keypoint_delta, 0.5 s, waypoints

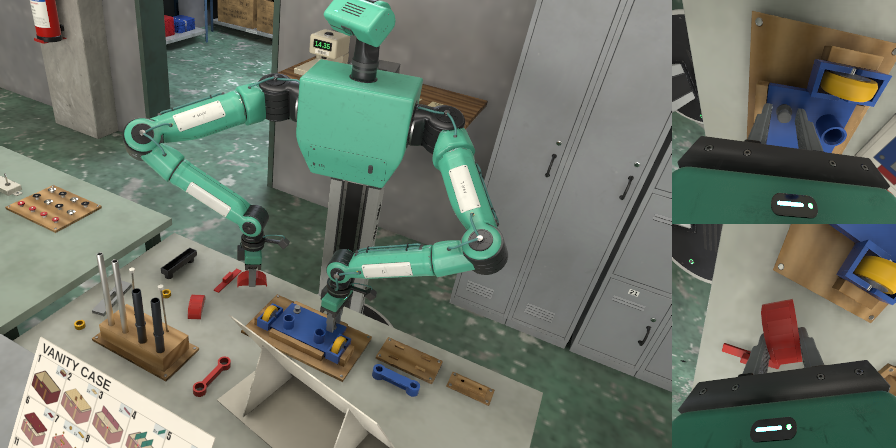R -146 1063 1274, -1 100 0, 15 0 -99, 37. L 106 1090 1135, -1 100 -1, -47 -1 -89, 32. Base. Camera 1141, 6 55 83, 99 -10 0

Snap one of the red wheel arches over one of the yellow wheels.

R581458433488499486512499514 L511462494492501484509501516 B500500500
